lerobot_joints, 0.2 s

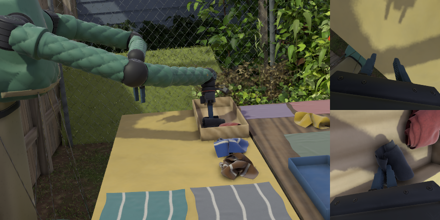R joints 70 9 -89 61 59 -95 52, 906 13 37, 2 -37 -93, 5 -93 37, 9. L joints 69 39 -89 125 69 -89 126, 562 62 144, 0 0 -100, 63 -77 0, 45. Torso joints 788. Base. Camera 821 -2072 679, -6 96 -27, 100 4 -8
{"right_j1.pos": 69.5, "right_j2.pos": 8.5, "right_j3.pos": -88.9, "right_j4.pos": 61.0, "right_j5.pos": 59.4, "right_j6.pos": -95.2, "right_j7.pos": 51.8, "right_grip.pos": 8, "left_j1.pos": 69.0, "left_j2.pos": 39.2, "left_j3.pos": -89.5, "left_j4.pos": 125.4, "left_j5.pos": 68.9, "left_j6.pos": -89.1, "left_j7.pos": 125.7, "left_grip.pos": 41, "t1.pos": 787.7, "forward.pos": 0.0, "left.pos": 0.0, "turn_left.pos": 0.0}

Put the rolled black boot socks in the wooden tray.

{"right_j1.pos": 69.4, "right_j2.pos": 9.1, "right_j3.pos": -88.7, "right_j4.pos": 61.4, "right_j5.pos": 59.5, "right_j6.pos": -95.0, "right_j7.pos": 51.8, "right_grip.pos": 0, "left_j1.pos": 69.0, "left_j2.pos": 39.2, "left_j3.pos": -89.4, "left_j4.pos": 125.4, "left_j5.pos": 68.9, "left_j6.pos": -89.1, "left_j7.pos": 125.7, "left_grip.pos": 41, "t1.pos": 787.5, "forward.pos": 0.0, "left.pos": 0.0, "turn_left.pos": 0.0}
